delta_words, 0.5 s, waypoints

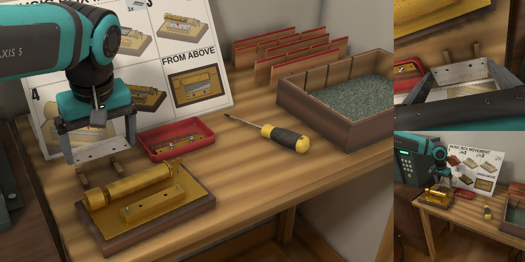R -179 465 637, -6 99 12, -88 0 -48, 103. Camera 524, -1 56 83, 100 2 0

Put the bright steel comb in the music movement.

R right 5 up 34 near 6 tipaway 0 close 14
